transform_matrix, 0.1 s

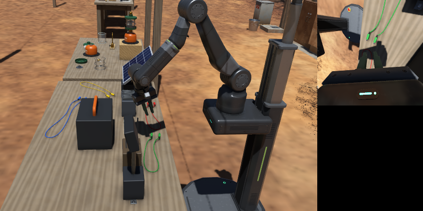R 492 40 143, -29 -9 -95, 91 28 -30, 19. Base. Camera 641 1390 864, -13 -88 -45, -99 11 6
matrix: -0.292 0.912 -0.289 0.492 0.956 0.278 -0.092 0.040 -0.003 -0.303 -0.953 0.143; gripper: 0.019
base: 0.000 0.000 0.000

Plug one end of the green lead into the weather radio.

matrix: -0.035 0.935 -0.353 0.489 0.999 0.034 -0.008 0.047 0.004 -0.353 -0.935 0.093
